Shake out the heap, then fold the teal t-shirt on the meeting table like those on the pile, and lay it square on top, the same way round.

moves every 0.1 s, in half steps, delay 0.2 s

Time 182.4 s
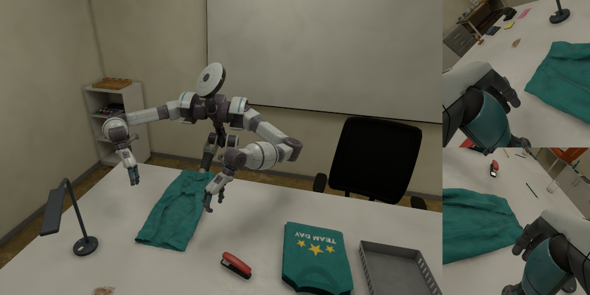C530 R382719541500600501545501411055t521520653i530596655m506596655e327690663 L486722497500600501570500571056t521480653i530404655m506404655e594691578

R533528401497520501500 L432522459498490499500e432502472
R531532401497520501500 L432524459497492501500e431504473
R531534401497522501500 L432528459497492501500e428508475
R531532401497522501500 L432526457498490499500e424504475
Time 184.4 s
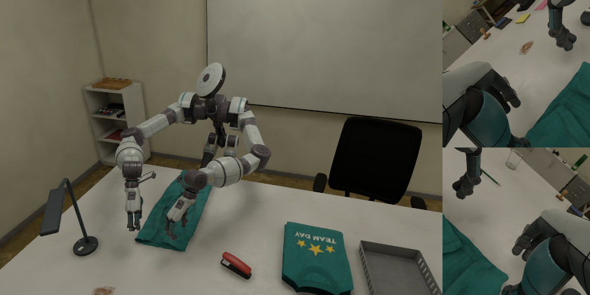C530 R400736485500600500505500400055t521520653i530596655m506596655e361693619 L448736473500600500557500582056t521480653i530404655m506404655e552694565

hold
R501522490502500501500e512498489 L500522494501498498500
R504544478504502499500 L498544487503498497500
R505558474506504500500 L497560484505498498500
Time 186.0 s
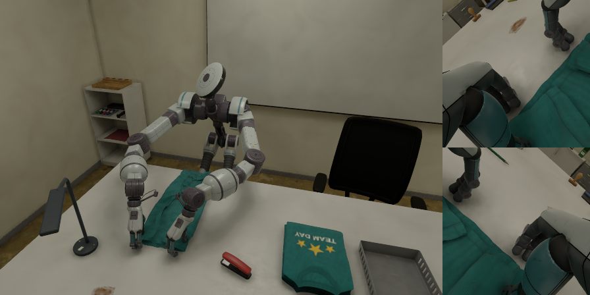C530 R401759480500600505502505400055t521520653i530596654m506596655e371701614 L447760470503600505554494584056t521480653i530404655m506404655e545702566

Rt500502500i500498500m500498500 Lt500498500i500502500
Rt500501500i500499500m500499500
R499502502t501507500i500495500m500498500 Lt501493499i500505499m500502499
Rt501516498i500490499m500495499 Lt501485498i499510499m500505499
Rt502523496i500485498m500492498 Lt501479496i499513497m500507498
Rt500496500i500501500m500499500 L500500500t501485497i500510498m500507499
Rt499491502i500503501m500501501 Lt499507502i500496501m500500501
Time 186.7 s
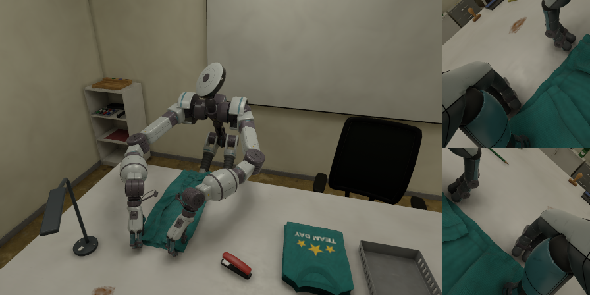C530 R401759480500600505502505400044t522528653i530591654m506593654e371701614 L447760470503600505554494584044t522473652i530410654m506407654e545702566

Rt499492502i500503501m500502501 Lt499510503i500494502
Rt500504500i500497500m500499500 Lt499505502i500498501m500499501
R500502500t500499500i500501500m500499500 L500500500t500498500
Rt500500501i500500501m500499500 Lt500502500i500500501
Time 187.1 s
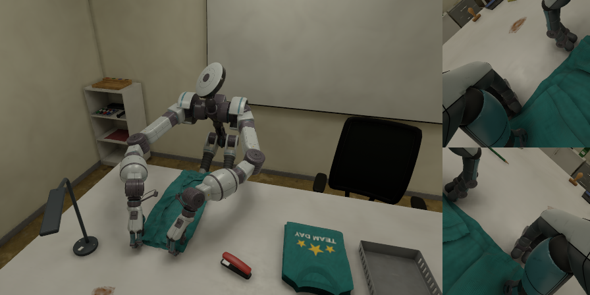C530 R401759480500600506503506400041t521528653i530588654m506590654e371701614 L447760470503600505554494584036t521468653i530413654m506411654e545702566

Ri500501500 Li500499501m500502500
Rt500506499i500498500m500499500 Lm500502500
Rt501512497i500493498m500496499
Rt501516496i500490498m500495499 Lt500500501i500503500m500501500
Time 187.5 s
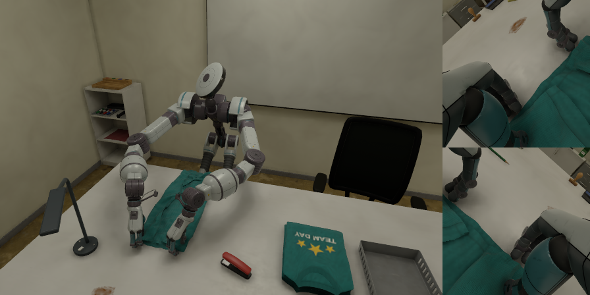C530 R401759480500600506503506400038t521529653i530586655m506589654e371701614 L447760470503600505554494584037t521469653i530413655m506412654e545702566

Rt502520495i500487497m500493498 L502500501t500501500i500502499
Ri500490498m500494499 Lt501494499i500505499m500502500
Rt500507498i500495499 Lt501486497i500509498m500505499
Rt499498502i500500501 Lt502480495i500513497m500507498
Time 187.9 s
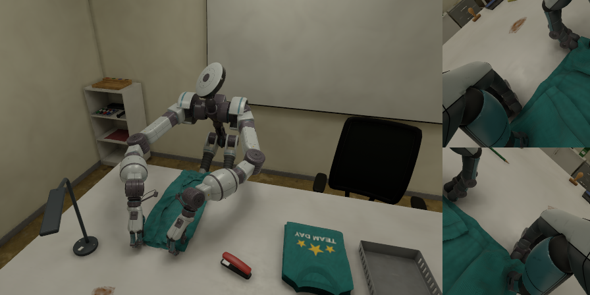C530 R401760480500600506503506400014t523545650i530577652m506584653e371701614 L447760470503600505554494584036t521471653i530415655m506414654e545702566

Rt499494503i500502502m500499501 Lt500503501i500498501m500501500
Rt499493502i500503501m500500501 Lt500504502i500498501m500500501
Rt499495502i500502501m500499501 Lt500501501i500500501m500501500
Lt500492498i500507498m500504499
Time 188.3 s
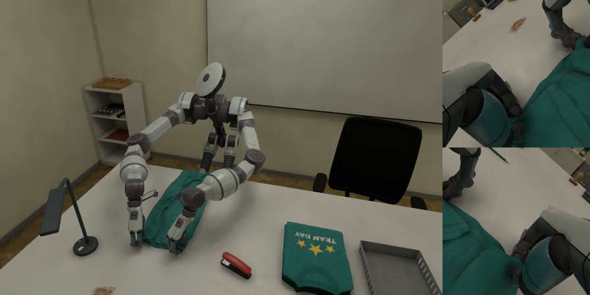C530 R401760480500600506503506400007t522549650i530574653m506580653e371701614 L448760470503600505554494584014t523456650i530425653m506419653e545702566

Rt500496502i500501501 Lt500491498m500504499
R499500502t500494502i500502501m500500501 Lt500493499i500505499m500504500
Rm500499501 L499502502t501489497i500507498m500505499
hold
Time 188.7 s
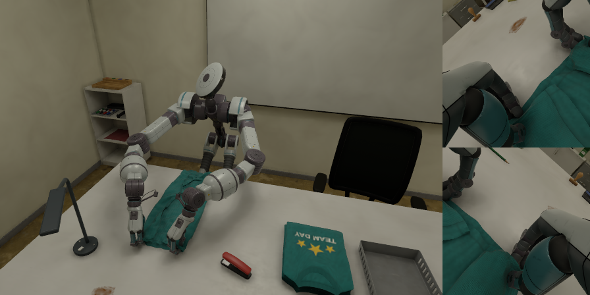C530 R401759480500600506503506400014t522543652i530576654m506579654e371701614 L448760470503600505554494584012t522456651i530427652m506421653e545702566

Rt500498500 Lt500495499i500504500
Rt500498500m500499500 Lt500500501i500501501m500501501
Rt500502500i500498500m500497500 Lt500494499i500505499m500503500
Rt500507498i500497499m500498499 Li500506498
Rt501513497i500493498m500497498 L502500501t500497499i500504499
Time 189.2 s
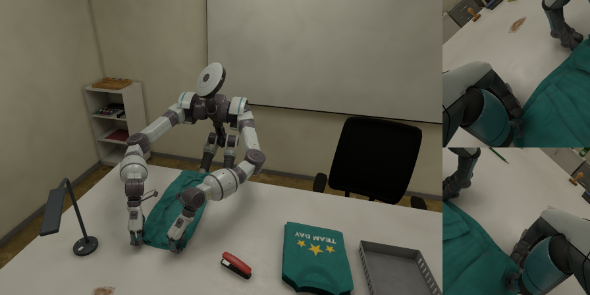C530 R401759480500600506503506400019t521538653i530577654m506578655e371701614 L448760470503600505554494584003t522451651i530430653m506426653e545702566

Rt501516495i500491497m500496498 Lt499500500i500502500m500501501
Rt502520493i499488496m500494498 Lt500495499i500505499m500502500
R502500501t503521491i499487495m500492497 Lt500492498i500507498m500503500
Rt503521491i499485495m500493498 Lt502483494i499513496m500506498
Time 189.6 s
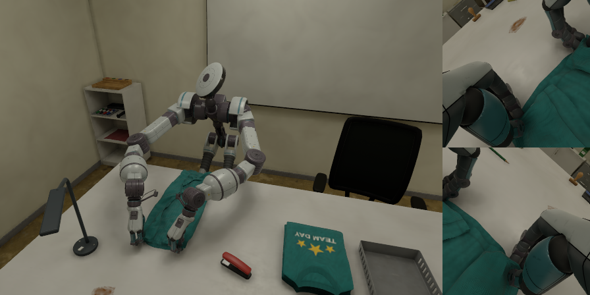C530 R401759480500600506503506400003t522550651i530571653m506575653e371701614 L448760470503600505554494584002t522451651i530430653m506428653e546702566

Rt503521491i500484494 Lt502479491i499516494m501507497
Rt504522491m501496499 Lt502477490i499518493m501507497
Rt504523490i500482493m501495498 Lt503474489i500520492m501506498
R499500502
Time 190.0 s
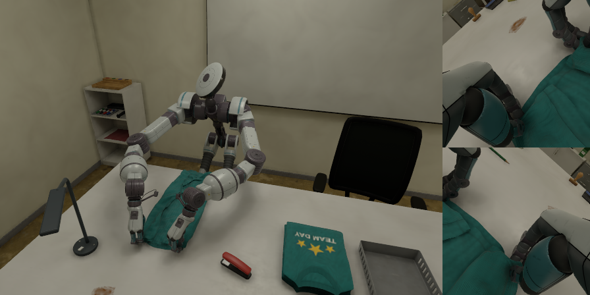C530 R401759480500600506503506400000t521553650i529570653m506568651e371701614 L448760470503600505554494584000t522450651i529431654m506432652e546702566

Rt503523490i499481493m500494498 Lt503473488i499521491m500505498
Ri498481492 Lt502472488m500506498
Rm500494498 Li499522491
R501502498t504524489i498480492m500493498
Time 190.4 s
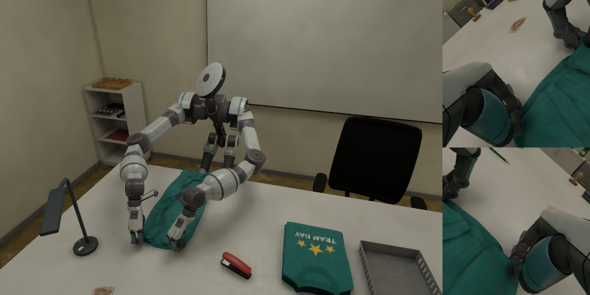C530 R401759481500600506502506400000t522555650i531570654m506568652e371701614 L448760470503600505554494584000t523450651i530431654m507435652e546702566

Li500523490
Lt502472487m500506497
Rt505525488i501479491 Li493521491
Rm501494497
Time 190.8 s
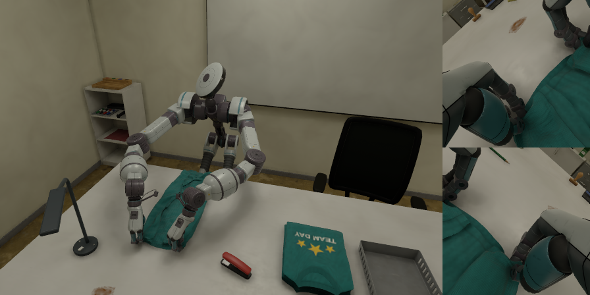C530 R401759481500600506503506400000t520554650i528570654m506566652e371702614 L448760470503600505554494584000t523448651i535433654m506436652e546702566

Li499523490
R500500500
hold
Li504525489
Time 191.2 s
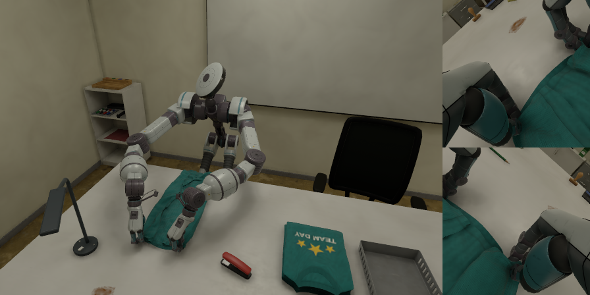C530 R401759481500600506503506400000t521555650i532568654m506566652e371701614 L448760470503600505554494584000t519448651i526430655m506436652e546702566

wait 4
L499490502t506474489i502523490m501506497
L501478503t504485494i502515494m501502499
L501470503t502503500i501501498m500494501
L501472503t500510502i499495500m500490502
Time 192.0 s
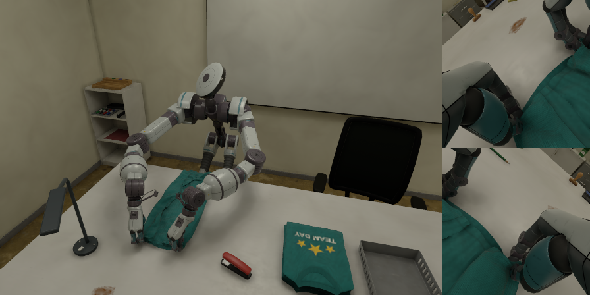C530 R401759481500600506503506400000t521555650i532568654m506566652e371701614 L448758470503600505554494584000t521448651i531431655m506435653e546702566

L499482502t500512502i500494500m500490502
Lt500510502
Lt500504501i500498500m500499501
Lt501500500m500501500
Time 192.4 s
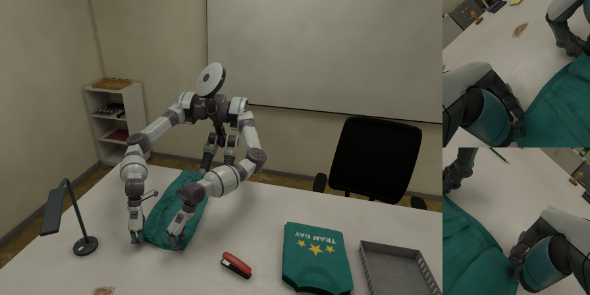C530 R401759481500600506503506400000t521555650i532568654m506566652e371701614 L448754471503600505554494584014t521459653i530425655m506425654e547700566

Lt500499500i500501500
Lt500499500
Lt500501500i500499500m500499500
Lt500504500i500495500m500495500
Lt500508500i500492500m500492500
Lt500510500i500490500m500490500
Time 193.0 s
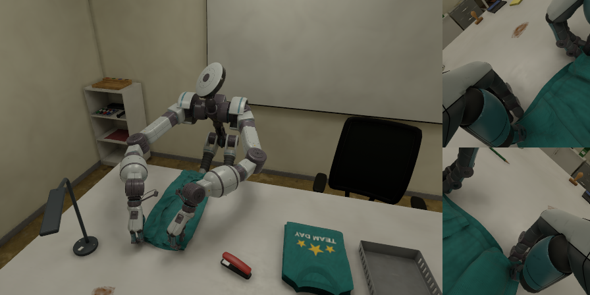C530 R401759481500600506503506400000t521555650i532568654m506566652e371701614 L448754471503600505554494584014t521460653i530425655m506425655e547700566

Lt500511500i500489500m500489500
Lt500511500i500489500m500489500
Lt500511500i500489500m500489500
Lt500509500i500491500m500491500
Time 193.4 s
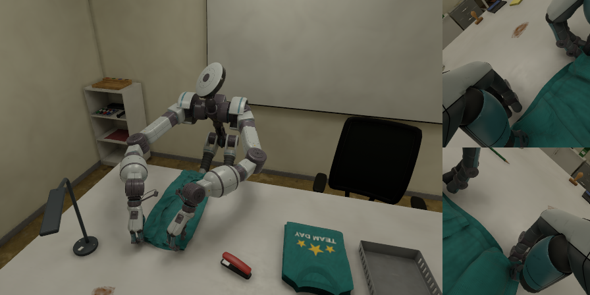C530 R401759481500600506503506400000t521555650i532568654m506566652e371701614 L448754471503600505554494584038t521471654i530413655m506413655e547700566

hold
hold
hold
hold
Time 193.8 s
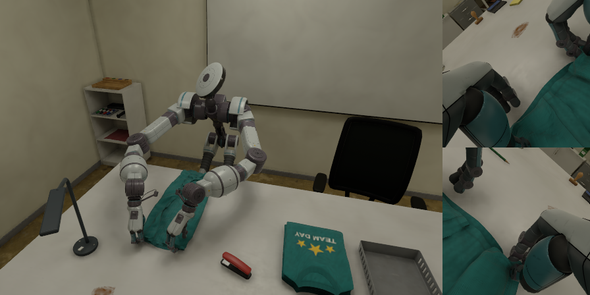C530 R401759481500600506503506400000t521555650i532568654m506566652e371701614 L448754471503600505554494584059t521481654i530402655m506402655e547700566

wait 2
L504506506497500501500
L507512511495500502500
L507520511
L502522505
L499528502
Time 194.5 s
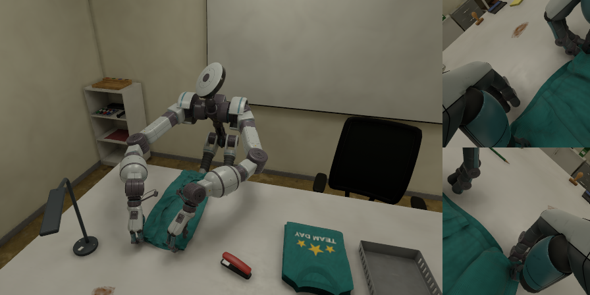C530 R401759481500600506503506400000t521555650i532568654m506566652e371701614 L448755472502600503554496584059t521481654i530402655m506402655e549701566

L498526499e499506502
L498518499
hold
L500506500500500500500
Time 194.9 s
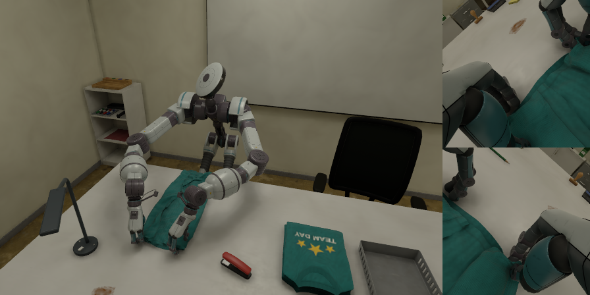C530 R401759481500600506503506400000t521555650i532568654m506566652e371701614 L449760472502600503554497584059t521482654i530403655m506402655e550703567

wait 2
Lt501500500
Lt501499500i500501500m500501500
Lt501499499
Lt501498500
Lt500499500
Lt500492499i500505499m500503499
Lt501482498i500512499m500506499
Lt502472495i500517497m500509498
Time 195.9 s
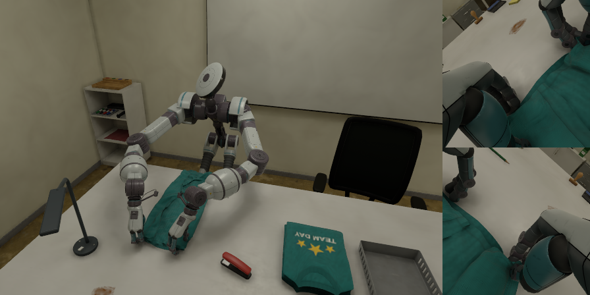C530 R401759481500600506503506400000t521555650i532568654m506566652e371702614 L449760472502600502554497584059t521481653i530403655m506403655e550704567

Lt503471494i500518497m500511498
Lt502481495i500513497m500510498
Lt500492498i500507499m500508499
L500502500t499502502i500502501m500504501
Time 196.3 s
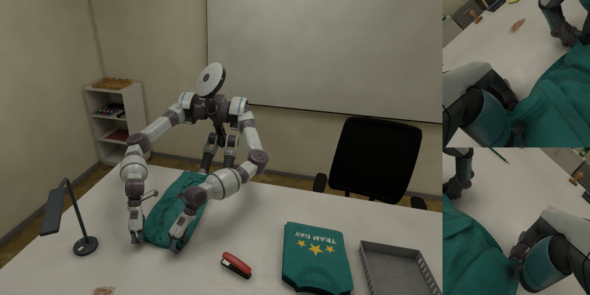C530 R401759481500600506503506400000t521555650i532568654m506566652e371702614 L449760472502600503554497584021t523457649i530420652m506412653e550704567

Lt499506503i500499502
Lt499507503
Lm500501501
Lm500502501
